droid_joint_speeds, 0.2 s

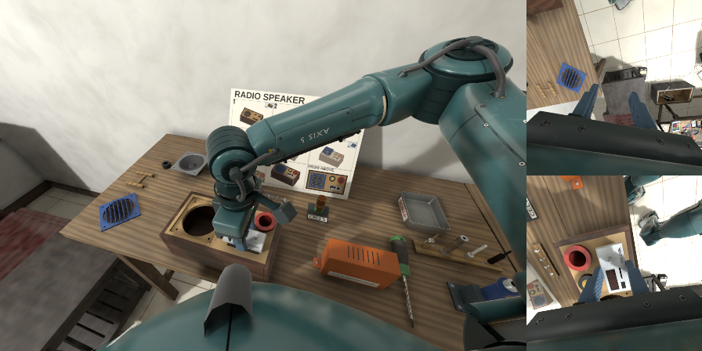R joints 101 14 -103 115 -83 78 -148, 320 1 942, -2 -3 -100, -92 40 0, 39. L joints 135 90 -114 113 98 -109 67, 332 441 1064, 0 0 -100, -67 74 0, 52. Torso joints 390. Base. Head -7 45. Camera 110 -10 1320, 70 -8 -70, -12 -99 0

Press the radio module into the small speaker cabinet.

[-0.01, 0.03, -0.02, 0.05, -0.06, -0.05, 0.03, 1.00, 0.00, 0.00, 0.00, 0.01, 0.01, -0.01, 0.01, 0.53, -0.001, 0.000, 0.000, 0.00, 0.00, 0.00]
